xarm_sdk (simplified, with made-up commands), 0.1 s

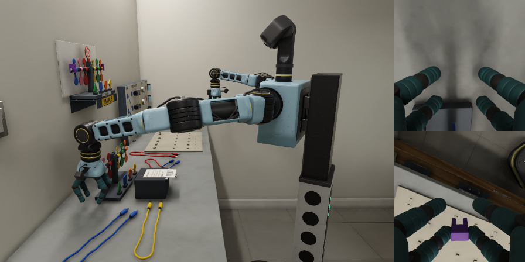R 551 -415 193, 1 1 -100, -82 58 -1, 27, tips 19 -21 131, 19 22 131, -19 16 133, -19 -15 133. L 507 569 48, 8 -1 -100, 90 43 7, 39, tips 19 28 131, 19 -28 131, -19 -27 131, -19 27 131. Base. Camera -200 1106 470, 49 -84 -24, -87 -50 0
right.set_servo_cartesian([551.1, -415.2, 192.6, -179.7, 0.8, -125.1])
right.set_gripper_position(203)
right.move_thumb(18.8, -21.3, 130.7)
right.move_index(18.6, 21.6, 131.0)
right.move_middle(-18.6, 15.8, 132.9)
right.move_ring(-18.6, -15.3, 132.9)
left.set_servo_cartesian([506.5, 569.0, 47.9, 176.1, 2.8, 115.4])
left.set_gripper_position(296)
left.move_thumb(18.6, 27.5, 131.1)
left.move_index(18.6, -27.6, 131.2)
left.move_middle(-18.6, -27.1, 131.3)
left.move_ring(-18.6, 27.5, 131.2)
base.move(0.0, 0.0, 0.0)

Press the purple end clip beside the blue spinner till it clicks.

right.set_servo_cartesian([545.2, -407.1, 191.9, -180.2, 1.4, -125.2])
right.set_gripper_position(205)
right.move_thumb(18.8, -20.6, 130.7)
right.move_index(18.6, 21.5, 131.3)
right.move_middle(-18.6, 2.1, 128.6)
right.move_ring(-18.6, -0.9, 127.9)
left.set_servo_cartesian([506.6, 569.7, 43.9, 176.0, 0.0, 115.3])
left.set_gripper_position(385)
left.move_thumb(18.6, 33.4, 131.1)
left.move_index(18.6, -33.5, 131.2)
left.move_middle(-18.6, -33.0, 131.3)
left.move_ring(-18.6, 33.4, 131.2)
base.move(0.0, -0.1, 0.0)
